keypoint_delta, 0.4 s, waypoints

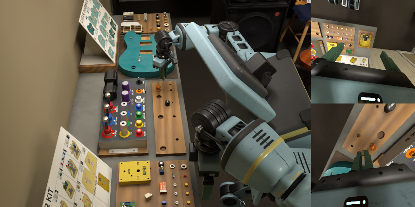R 19 1007 1315, 1 100 0, -62 0 -78, 9. L 113 721 511, 0 100 0, -5 0 -100, 110. Base. Camera 1081, -1 67 74, 100 2 0

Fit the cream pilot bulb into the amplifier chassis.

R426471443494501493506501508 L500500500500500499500500499 B500500500
